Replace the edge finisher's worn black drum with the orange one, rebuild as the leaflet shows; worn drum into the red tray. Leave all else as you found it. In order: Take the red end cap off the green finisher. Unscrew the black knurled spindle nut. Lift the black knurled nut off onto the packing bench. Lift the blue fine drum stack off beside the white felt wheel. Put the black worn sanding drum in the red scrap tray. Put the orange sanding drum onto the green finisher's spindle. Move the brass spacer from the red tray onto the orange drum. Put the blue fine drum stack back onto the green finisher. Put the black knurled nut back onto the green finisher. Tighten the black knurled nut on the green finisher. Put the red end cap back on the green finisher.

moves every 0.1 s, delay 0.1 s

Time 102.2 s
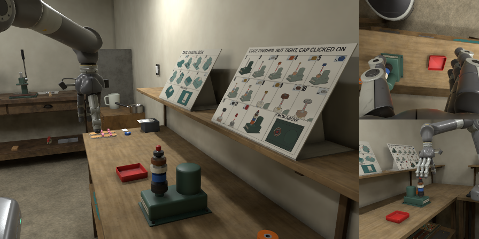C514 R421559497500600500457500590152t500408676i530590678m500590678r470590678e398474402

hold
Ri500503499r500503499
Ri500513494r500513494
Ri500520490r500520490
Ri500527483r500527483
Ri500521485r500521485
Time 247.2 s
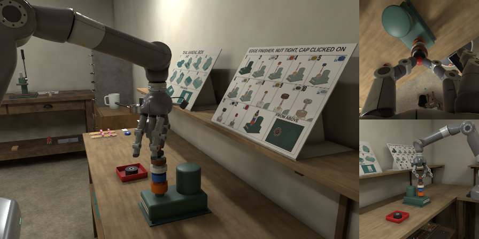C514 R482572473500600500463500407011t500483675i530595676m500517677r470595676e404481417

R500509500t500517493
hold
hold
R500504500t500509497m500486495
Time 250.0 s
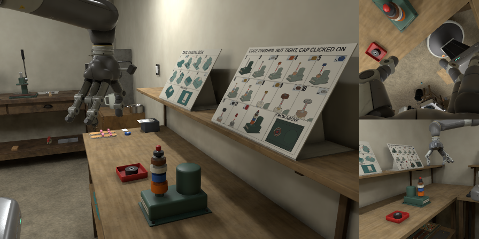C514 R445544458500600500463500407099t500438676i530622659m500560678r470625657e388470378

hold
hold
hold
hold
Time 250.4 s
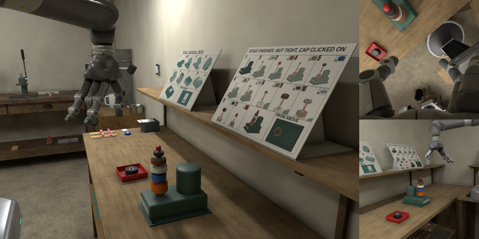C514 R445544458500600500463500407099t500438676i530622659m500560678r470625657e388470378

done
